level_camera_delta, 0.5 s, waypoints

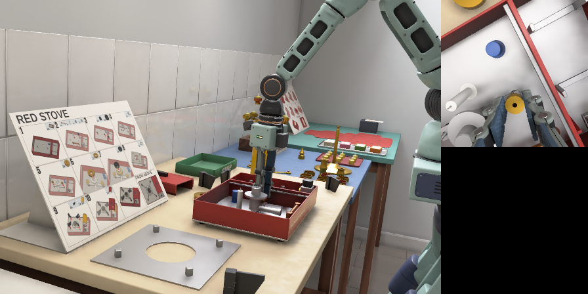R 142 355 1237, -1 100 -1, 57 1 82, 26. Base. Camera 1236, 2 19 98, 100 -8 0

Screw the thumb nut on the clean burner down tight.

R503501497498636498489 B500500500
